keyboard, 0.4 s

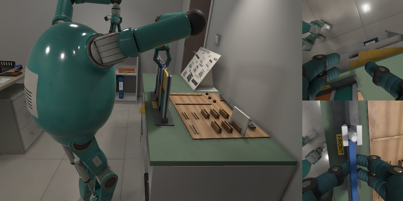R 80 233 1047, 9 100 2, 99 -9 6, 2, tips 0 -9 144, 12 10 146, -12 10 146. L -229 124 1303, -1 100 1, 33 0 94, 35, tips 0 27 145, 12 -26 147, -12 -26 147. Base. Camera 482, 3 40 92, 100 -6 0

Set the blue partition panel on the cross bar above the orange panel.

R> r9 z7 thumb 0 -31 17 index 0 30 14 middle 0 29 14
